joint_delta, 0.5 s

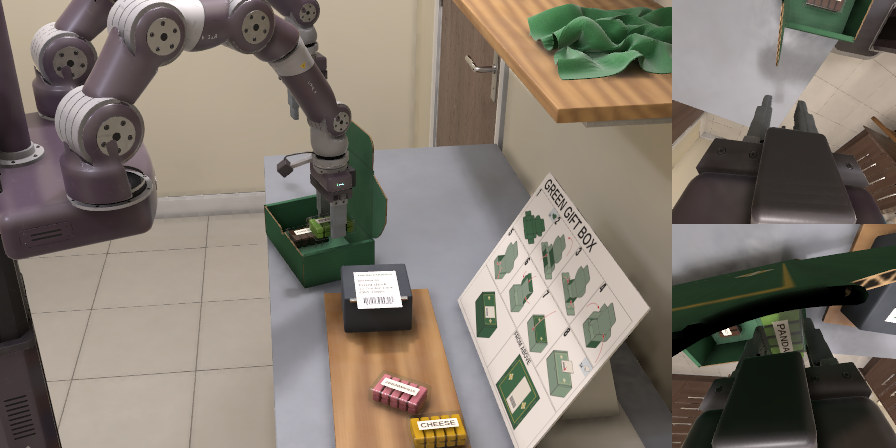R joints -15 37 47 63 -1 33 16, 481 -75 970, 0 -1 -100, -1 -100 1, 53. L joints 4 44 10 78 1 48 -95, 543 217 1090, -1 -1 -100, -100 1 1, 34. Torso joints 871. Base. Camera -74 -1398 1768, 34 80 -49, 92 -40 -2

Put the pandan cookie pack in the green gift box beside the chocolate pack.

R457673473391504460540497 L500499500501501499499500 B500500500
